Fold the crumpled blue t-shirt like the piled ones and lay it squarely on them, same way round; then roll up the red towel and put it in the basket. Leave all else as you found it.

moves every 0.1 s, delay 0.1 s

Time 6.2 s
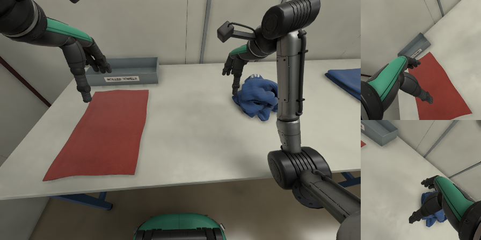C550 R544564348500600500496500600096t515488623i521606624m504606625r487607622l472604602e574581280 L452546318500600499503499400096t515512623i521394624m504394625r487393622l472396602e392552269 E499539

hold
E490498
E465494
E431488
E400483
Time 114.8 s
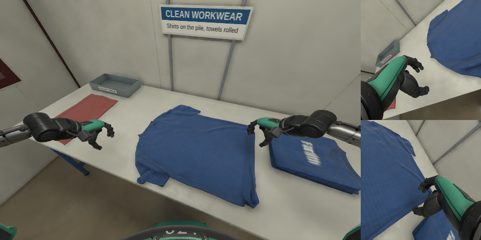C545 R583613334500600500474500597052t515514624i524581625m506580625r490540566l479539559e630544239 L421613330500600499474499404052t515487624i524419626m507420625r490460566l479461559e374538238 E500543

B486521460
L497499497501500499500 B482529447
B479534437
B478535433
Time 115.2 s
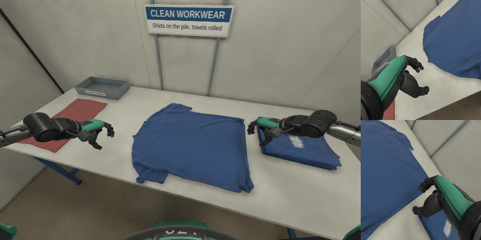C545 R583613334500600500474500597052t515514624i524581625m506580625r490540566l479539559e630544243 L421613330500600500474500404052t515487624i524419626m507420625r490460566l479461559e374538236 E500543

B479534435
B481531441
B485525451
B489518466
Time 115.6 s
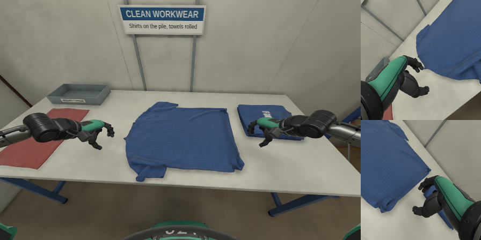C545 R583613334500600501474499597052t515514624i524581625m506580625r490540566l479539559e631544242 L422613331500600500474500404052t515487624i524419626m507420625r490460566l479461559e375538237 E500543

B494509483
hold
hold
hold
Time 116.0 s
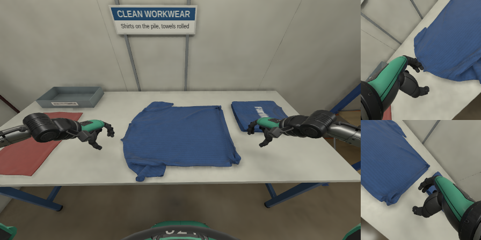C545 R583613334500600501474499597052t515514624i524581625m506580625r490540566l479539559e630544239 L422613330500600500474500404052t515487624i524419626m507420625r490460566l479461559e374538238 E500543

hold
hold
hold
hold
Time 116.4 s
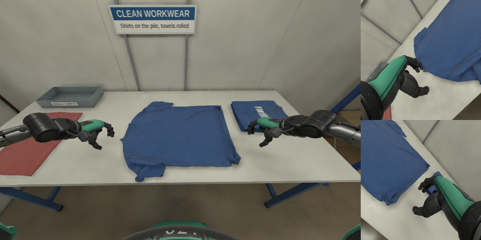C545 R583613334500600501474500597052t515514624i524581625m506580625r490540566l479539559e630544239 L422613330500600500474500404052t515487624i524419626m507420625r490460566l479461559e374538238 E500543

hold
R500502500t500502500i500498500m500498500 L503501498500502500500t500501500i500499500m500499500
R498503498t500504500 L506503495500505500500t500506500i500494500m500494500
R496504497500501500500t500510499i500495500m500495499r500500498l500500499 L508505492500507500500
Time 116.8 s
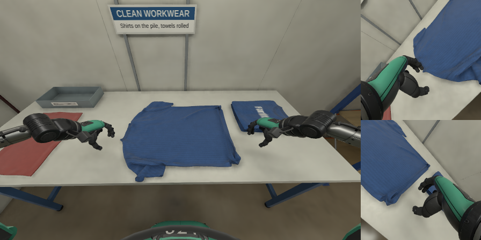C545 R583613334500600500474500597050t515514624i524580625m506579625r490540566l479539559e629545238 L422613330500600500471500404053t515487624i524419626m507419625r490460566l479461559e373537238 E500543

R495505497t500502500i500499500m500499500r500500499l500499500 L511506491500509500500t500505500
R495506496500501500500t500498500 L513507489500511500500
R495507496500501500500i500501500r500500501l500500501 L515508488500513500500
R495508496500502500500 L515509488500513500500
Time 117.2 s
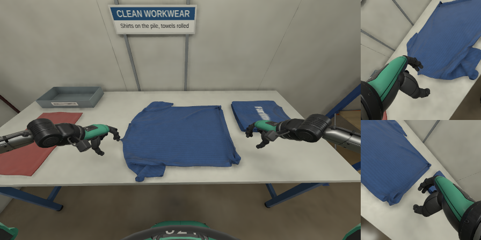C545 R581616333500600500476500597045t515518624i524578625m506577625r490540565l479539559e629546238 L427616326500600500458500409064t515493624i524414626m507414625r490460566l479461559e374538238 E500543

R495508496 L516509488500513500500
R495508495500501500500 L516509488500513500500
R494508495500501500500 L515509487500513500500
R494508496500501500500 L515508487500513500500
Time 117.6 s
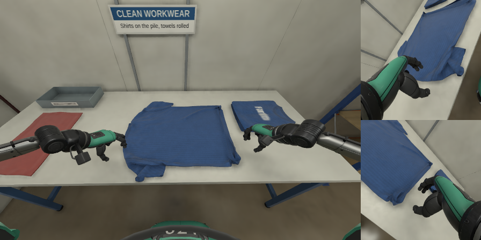C545 R579619331500600500478500597046t515516624i524578625m506578625r490540566l479539560e629549238 L434620320500600500441500419064t515493624i524414626m507414625r490460566l479461559e374539238 E500543

R494508496500501500500 L515508488500513500500
R495508496500502500500 L515509488500513500500
R495508496 L515509488499513500500
R495508496500501500500 L515508488499513500500
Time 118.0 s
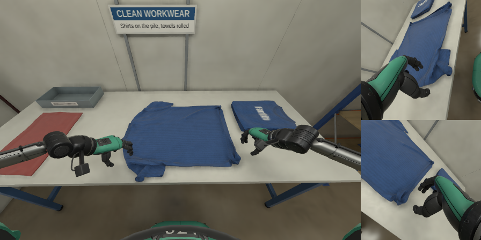C545 R576623329500600500480500598046t515516624i524578625m506578625r490540566l479539560e628553237 L441624315500600500426500433064t515493624i524414626m507414625r490460566l479461559e374542239 E500543

R495508495500501500500 L515509488500513500500
R495508495500502500500 L514509489500513500500
R495509496500502500500 L512509490500513500500
R496509496500502500500 L510510491500513500500
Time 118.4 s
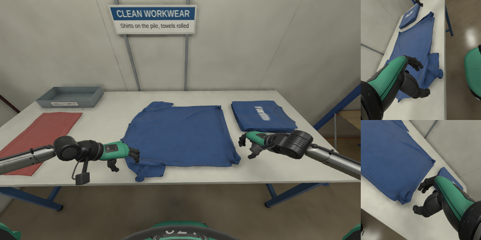C545 R574626327500600500482500598046t515516624i524578625m506578625r490540566l479539560e627556236 L447627310500600500414500449064t515493624i524414626m507414625r490460566l479461559e375545241 E500543

R496509496500502500500 L509511492500512500500
R496510496500502500500 L508510493500512499500
R496511496500503500500 L507510493499513500500
R497510496500503500500 L507511494499513500500
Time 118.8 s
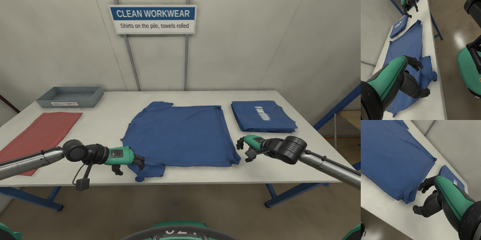C545 R572631326500600500485500599046t515516624i524578625m506578625r490540566l479539560e626561235 L451632307500600500406500466064t515493624i524414626m507414625r490460566l479461559e376550243 E500543

R497510496500503500500 L507511494500513500500
R498509497500502500500 L506509494500512500500
R498508497500502500500 L505508495500510500500
R498506497 L504506496500507500500
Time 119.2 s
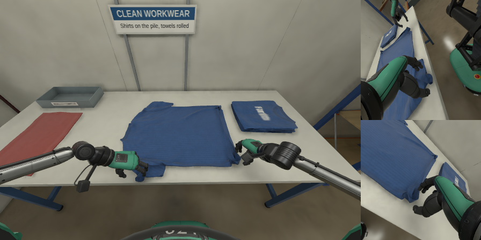C545 R571635324500600500489500599046t515516624i524578625m506578625r490540566l479539560e624565234 L453636304500600500401500484064t515493624i524414626m507414625r490460566l479461559e377555246 E500543

R498504498500501500500 L503504497500505500500
hold
hold
L500500500
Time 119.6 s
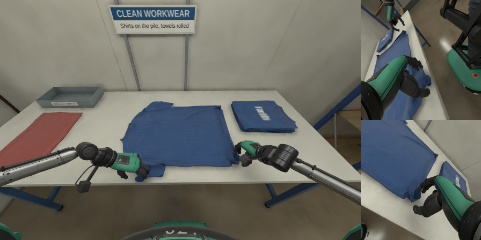C545 R571636323500600500490500600046t515516624i524578625m506578625r490540566l479539560e623567233 L455638303500600500401500490064t515493624i524414626m507414625r490460566l479461559e378557247 E500543

hold
Rt500503500i500498500m500497500
R500500500500498500500t500504500i500495500m500495500
R500500500500495500500t500501500i500500501m500499500 L500501500
R500500500500491500500t500509499i500496500m500496499r500500499l500500499 L500501500500501500500
R500500500500488500500t500501500i500498500m500499500r499500500l500500499 L500501500
R500501499500486500500t500506499i500495499m500496499r500500499 L500501500
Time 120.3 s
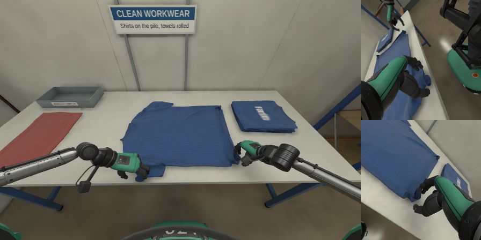C545 R571637323500600500483500599040t515520624i524575626m506574625r490540566l479539560e624565234 L455638303500600500400500490064t515493624i524414626m507414625r490460566l479461559e378557247 E500543

R500501499500485500500t500498501i500499500m500500501r500500501l500500501 L500502500
R500501499500485500500i500501500m500501500 L500502499500501500500
R499500500500485500500
R499500500499485500500t500499500i500501500 L500501500
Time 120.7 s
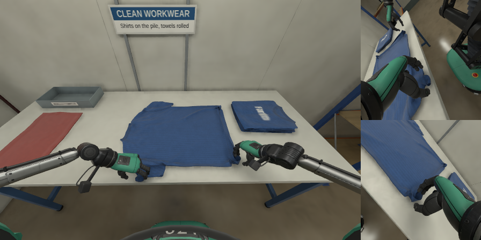C545 R571637323500600500462500593035t515522624i524572625m506572625r490540566l478539560e626559236 L455639303500600500400500491064t515493624i524414626m507414625r490460566l479461559e379558248 E500543

R500500500499485500500 L500502500
R500501499500485500500 L500502500500501500500
R500501499500485501500 L500502500
R500500499500485500500
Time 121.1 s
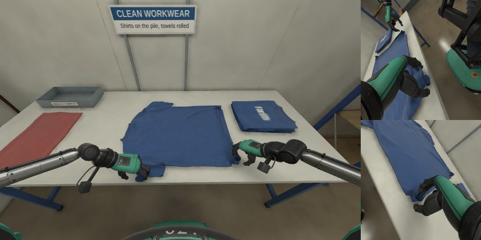C545 R570637323501600500442501582037t515521625i524573625m506573625r490540567l478539560e627557238 L455640303500600500400500492064t515493624i524414626m507414625r490460566l479461559e379558248 E500543

R500500500500485500500 L501502499
R500501499500485500500 L501502500500501500500
R500501499500484500500 L500502500
R500501499500484500500 L500501500
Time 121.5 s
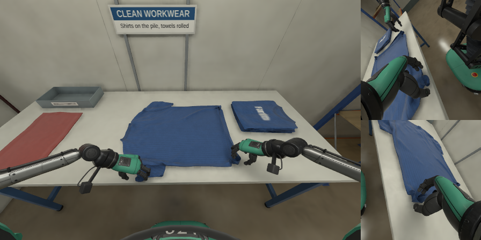C545 R570638323500600500426500567037t515521624i524573625m506573625r490540567l478539560e627558240 L455641303500600500400500493064t515493624i524414626m507414625r490460566l479461559e379559248 E500543

R500500500500485500500 L500501499500501500500
R499500500500485500500 L500501500
R500500500500485500500 L500502500
R500501499499485500500
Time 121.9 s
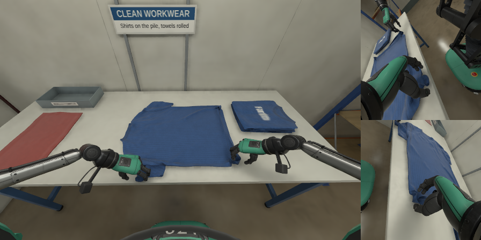C545 R570638323500600500412500548037t515521624i524573625m506573625r490540567l478539560e625561242 L455641303500600500400500494064t515493624i524414626m507414625r490460566l479461559e379559248 E500543

R500501499499485500500 L500502500500501500500
R500501499500484500500 L500502500
R500502500500485500500 L500502499
R500509500500487500500 L500505499
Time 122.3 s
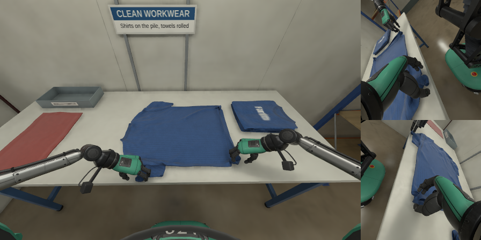C545 R570638322500600500404500527037t515521624i524573625m506573625r490540567l478539560e623566244 L455642303500600500400500495064t515493624i524414626m507414625r490460566l479461559e380560248 E500543

R499517500500489500500 L500509500
R500519500500492500500 L500510500
R500515500499495500500 L500508499
R500508500500497499500
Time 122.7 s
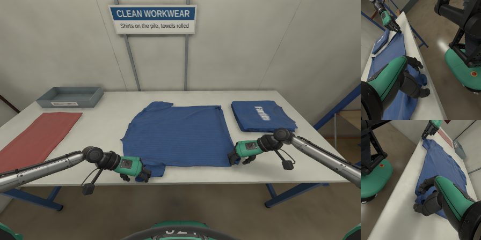C545 R570644322500600500401500510037t515521624i524573625m506573625r490540567l478539560e619571248 L455646303500600500400500495064t515493624i524414626m507414625r490460566l479461559e380562249 E500543

R500503500
R501500500500500500500
L500500500
hold
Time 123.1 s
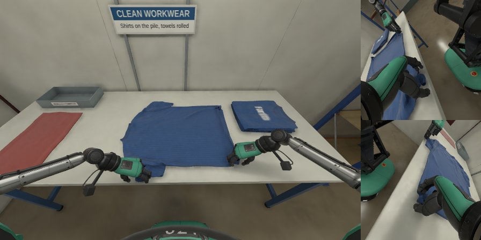C545 R570647322500600500400500507037t515521624i524573625m506573625r490540567l478539560e618573249 L455647303500600500400500495064t515493624i524414626m507414625r490460566l479461559e380562249 E500543

hold
hold
L500502500
L500504500
L500505500
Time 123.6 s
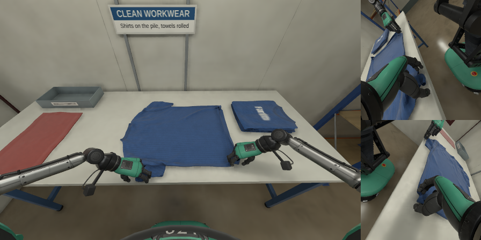C545 R570647322500600500400500508037t515521624i524573625m506573625r490540567l478539560e618573249 L455647303500600500400500495064t515493624i524414626m507414625r490460566l479461559e381562249 E500543

L500505500
L500506500
L500506500
L500505500
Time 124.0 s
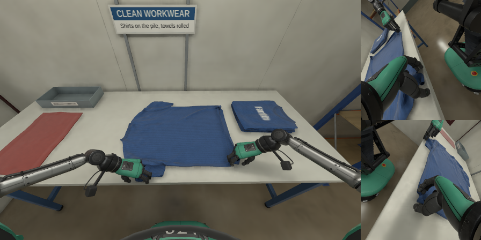C545 R570647322500600500400500508037t515521624i524573625m506573625r490540567l478539560e618573249 L455650303500600500400500495064t515493624i524414626m507414625r490460566l479461559e381564249 E500543

L500500500
Li499499500m500499501
hold
hold
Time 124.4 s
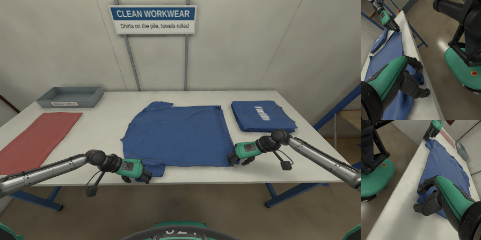C545 R570647322500600500400500508037t515521624i524573625m506573625r490540567l478539560e618573249 L455650303500600500400500495064t515493624i524414626m507414625r490460566l479461559e381564249 E500543

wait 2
R500501501 L499500501500500501500m499499500
R500502502 L499500502
R499503502 L499500503
R499503502 L500500503m500499500
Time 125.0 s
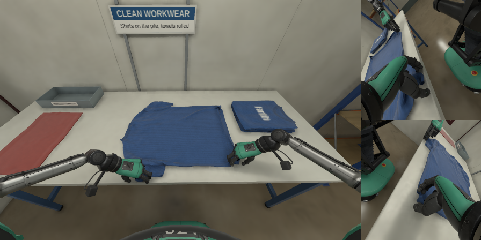C545 R570647323500600500400500508037t515521624i524573625m506573625r490540567l478539560e618573249 L455650303500600500400500495065t515493624i523413625m506413625r490460566l479461559e381564249 E500543

hold
hold
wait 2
Rt500506500i500495500m500496500 Lt500494500i500505500m500505500
hold
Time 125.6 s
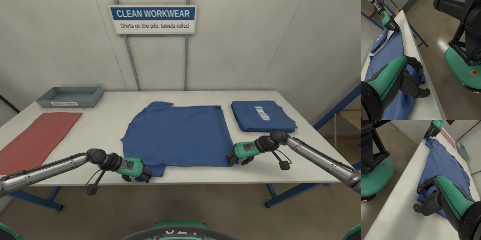C545 R570648323500600500400500508037t515521624i524573625m506573625r490540567l478539560e617574249 L455650304500600500400500495065t515493624i523413625m506413625r490460566l479461559e382564250 E500543

Rt500505500i500495500m500496500 Lt500495500m500505500
Rt500505500i500495500m500496500 Lt500496500i500505500m500505500
Rt500504500i500495500m500496500 Lt500496500m500505500
Rt500504500i500495500m500496500 Lt500496500i500505500m500505500
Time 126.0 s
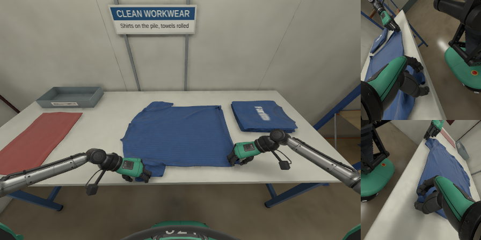C545 R570648323500600500400500508023t515528625i524566625m506567625r490540567l478539560e617574249 L455650304500600500400500495052t515486624i523419625m506420625r490460566l479461559e381564250 E500543

Rt500504500i500495500m500496500 Lt500496500i500505500m500505500
Rt500504500i500495500m500496500 Lt500496500i500505500m500505500
Rt500505500i500495500m500495500 Lt500496500i500505500m500505500
Rt499505500i500495500m500495500 Lt500496500i500505500m500505500
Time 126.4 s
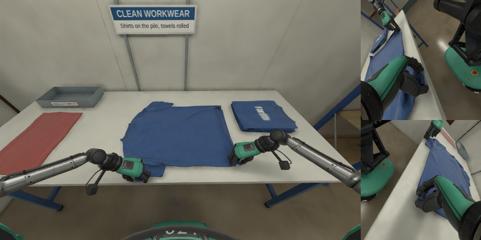C545 R570648323500600500400500508013t516533625i524560626m506562625r490540567l478539560e617574249 L455650304500600500400500495041t515482624i523424626m506426625r490460566l479461559e381564250 E500543

Rt499505500i500494500m500495500 Lt500496500i500505500m500505500
Rt500505500i500494500m500495500 Lt500496500i500505500m500505500
Rt500505500i500494500m500495500 Lt500496500i500506500m500505500
Rt500506500i500494499m500495500 Lt500496500i500506500m500505500
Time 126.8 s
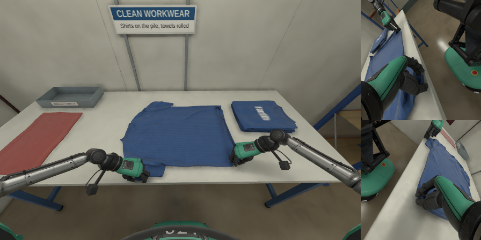C545 R570648323500600500400500508001t515538625i524553626m506557626r490540567l478539560e617574249 L455650304500600500400500495031t515477624i523429626m506432625r490460566l479461559e381564250 E500543

Rt500507499i500494498m500494499 Lt500496500i500506500m500505500
Rt500507499m500493499 Lt499496500i500506500m500505500
Rm500495499 Lt499496500i500506500m500505500
Rt502520493i497494498m499490495r500500498l501500498 Lt500495500i500507500m500505500
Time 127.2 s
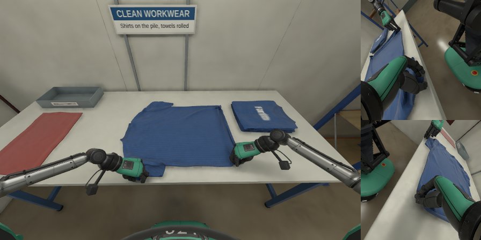C545 R570648323500600500400500508000t515539626i525548625m507555627r490540567l478539560e617574249 L455650304500600500400500495020t515472624i524436626m506439625r490460566l479461559e381564250 E500543

Rt504536482i494486494m498482489r500500497l501500497 Lt500495500i500507500m500505500
Rt507546471i492480489m497476484r500500497 Lt500495500i500507499m500505500
Rt507545472r500500497l501500497 Lt500495500i500508499m500505500
Rr500500497 Lt500495500i500507500m500505500
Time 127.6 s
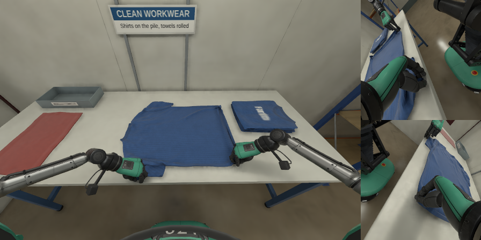C545 R570648323500600500400500508000t514544625i524545624m506555626r490540564l479539557e617574249 L455650304500600500400500495007t515467624i524444626m506445626r490460566l479461559e381564250 E500543

Rt507543473r500500497l501500498 Lt500495500i500505500m500506500
Rr500500497l500500498 Lt500494500i500506499m500506500
Rl500500498 Lt500494500m500505500
Rr500501497l500500498 Lt500492499m500504499
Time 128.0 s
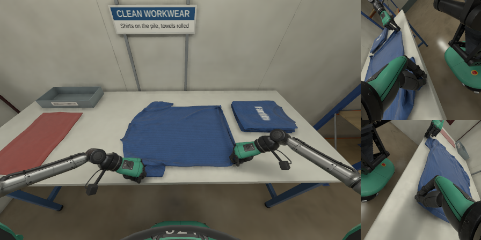C545 R570648323500600500400500508000t514544625i523545624m506555626r490540560l479539554e617574249 L455649304500600500400500495000t515463625i524452625m506450626r490460566l479461559e381564250 E500543

Rl500501498 Lt500492499m500502499
Lt501479492i497507497m499510494r500500499l500499499
Rr499501499l500501499 Lt504463482i494514493m498518489r500500497l500500498
Rr499501499l500501499 Lt506454471i492519489m496524484l501500497
